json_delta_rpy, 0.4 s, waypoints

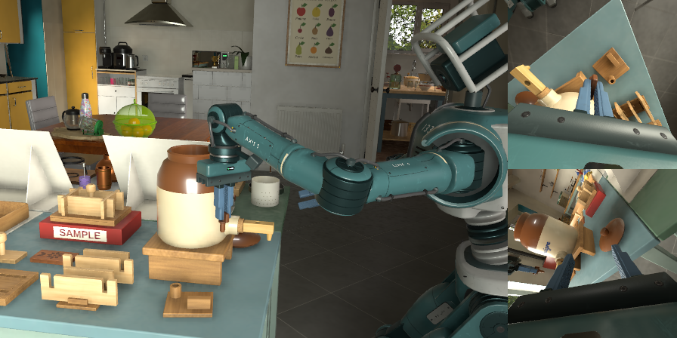R 443 -32 132, 85 47 -24, 18 -69 -71, 65. L 512 377 211, 0 0 -100, 53 85 0, 8. Camera 99 1275 569, 35 -90 -25, -93 -37 4

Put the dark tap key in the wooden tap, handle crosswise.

{"right": {"position": {"x": 0.1, "y": 0.0, "z": -0.2}}, "left": {"position": {"x": -30.4, "y": -83.8, "z": 9.2}, "rotation": {"roll": -0.2, "pitch": 0.0, "yaw": -24.8}, "grip": 0.00}}
